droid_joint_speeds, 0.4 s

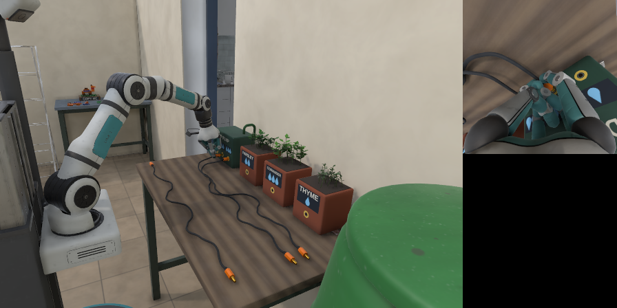R joints -31 34 76 -9 59 39, 656 314 848, 23 -2 -97, 97 -8 23, 22, tips 0 31 90, 10 -1 147, -7 -14 108, 2 -9 124, -10 -2 146. Torso joints 460. Base. Camera 95 -908 1338, 45 83 -34, 88 -47 2

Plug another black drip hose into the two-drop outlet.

[-0.01, -0.05, 0.11, -0.17, -0.26, 0.00, 0.81, 0.000, 0.000, 0.000, 0.000, 0.000, 0.000, 0.000, 0.000, 0.000, 0.000, 0.000, 0.000, 0.000, 0.000, 0.000, 0.000, 0.000, 0.000, 0.000]
